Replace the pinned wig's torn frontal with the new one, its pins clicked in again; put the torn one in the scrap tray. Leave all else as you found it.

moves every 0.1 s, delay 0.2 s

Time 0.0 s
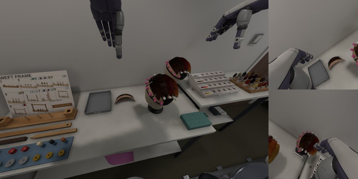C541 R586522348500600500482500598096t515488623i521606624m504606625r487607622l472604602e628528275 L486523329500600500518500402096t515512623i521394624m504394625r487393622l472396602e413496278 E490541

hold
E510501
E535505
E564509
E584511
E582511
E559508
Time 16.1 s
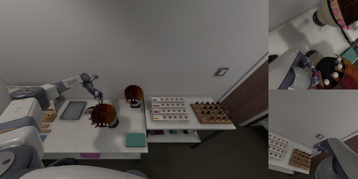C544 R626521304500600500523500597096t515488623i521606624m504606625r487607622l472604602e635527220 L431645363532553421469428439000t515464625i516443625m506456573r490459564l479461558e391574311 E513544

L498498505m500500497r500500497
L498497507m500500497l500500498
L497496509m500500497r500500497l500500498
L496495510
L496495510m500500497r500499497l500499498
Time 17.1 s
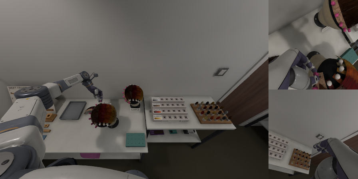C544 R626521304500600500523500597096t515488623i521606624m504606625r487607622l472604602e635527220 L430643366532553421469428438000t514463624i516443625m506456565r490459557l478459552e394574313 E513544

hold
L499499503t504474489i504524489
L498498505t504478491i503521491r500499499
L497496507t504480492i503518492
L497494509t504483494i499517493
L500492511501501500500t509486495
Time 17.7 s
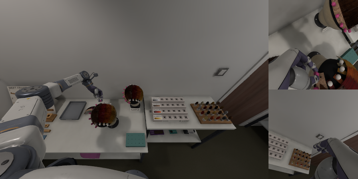C544 R626521304500600500523500597096t515488623i521606624m504606625r487607622l472604602e635527220 L429642368532553422469428438000t511461623i524444625m506455562r490457556l478458551e395574314 E513544

L504488514503503499500t511486496i498514494
L515483513506506499500i501513495e507490508
L532480509509509498500t507485495e501487503
L546480501512511498500t502485495i502512496e494486500
L555483494514512497500t499486495
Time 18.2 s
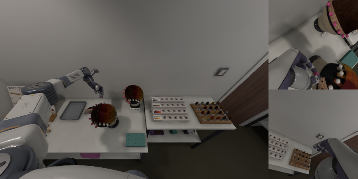C544 R626521304500600500523500597096t515488623i521606624m504606625r487607622l472604602e635527220 L434636373528558423463433436000t519463625i516442625m506455562r490457556l478458551e398571317 E513544

L559487487514513497500t497489496i501511496
L561492482514513497500
L559496478514513497500
L558501475513512496500t499488496i502512495e501499501
L556506472513512496500t499487496i502513495
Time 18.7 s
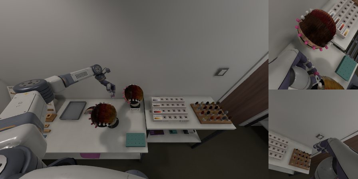C544 R626521304500600500523500597096t515488623i521606624m504606625r487607622l472604602e635527220 L462631368515574434446450432000t518464625i516442625m506455562r490457556l478458551e396569316 E513544

L554510469513513497500
L551514466514513497500t499489496i502511496
L549517463514513497500t499493498i501507498
L545521462513512497500t500494498i501506498m500500502r500500501l501501501
L542525461513512497500m500501502r500501502e512511505
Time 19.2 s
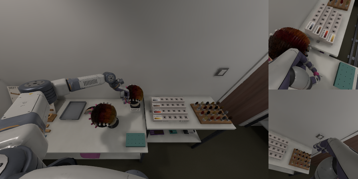C544 R626521304500600500523500597096t515488623i521606624m504606625r487607622l472604602e635527220 L487637353506587450430469436001t516464625i516442625m506455562r490457556l478458551e399571317 E513544

L538529460513512497500m500501503l501501502e513512505
L535531459513512497500r500500502
L531534458513512497500
L527537458513512497500t500493498i501507498
L524540458513512497500
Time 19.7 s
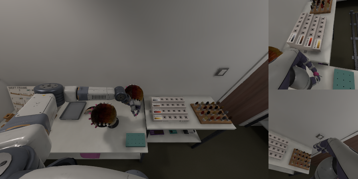C544 R626521304500600500523500597096t515488623i521606624m504606625r487607622l472604602e635527220 L505651334502595469416485447001t516464625i516442625m507456565r490458558l479459553e406578320 E513544

L521542458512512497500i501508498r500500499
L517543460512511497500t500492498m500500499l500500499
L513545461511510497500
L509544465511509497500i501509497
L507542470510509498500m500499499r500500499
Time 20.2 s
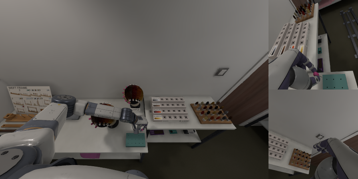C544 R626521304500600500523500597096t515488623i521606624m504606625r487607622l472604602e635527220 L515672315503599488407498462000t515464625i516442625m507456565r490458558l478459552e412596314 E513544

L504538477509508498500t501491498r500499499
L502534484507506499500t501491497l500499499
L500529490504504499500t501490497m500500499
L500523496i502510497r499500499e505510493
L499516499e504505497
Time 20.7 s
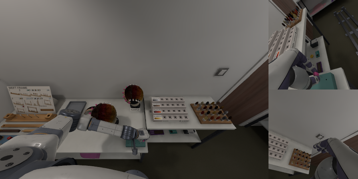C544 R626521304500600500523500597096t515488623i521606624m504606625r487607622l472604602e635527220 L517689305505600501404505474001t515464625i516442625m507455564r490457557l478458551e415610305 E513544

hold
L500502500i501510496
Lt500489497i501511496
Lt501489497
hold
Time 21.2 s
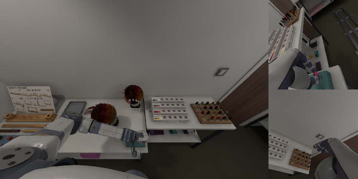C544 R626521304500600500523500597096t515488623i521606624m504606625r487607622l472604602e635527220 L517694304505600501403505474001t515464625i516442625m507455563r489457556l478458551e416611304 E513544

L501499503498500503500t502488496
L502498505497500506500i502511496
L502499505497500505500i502512496
L500502502t501487496
L500503500
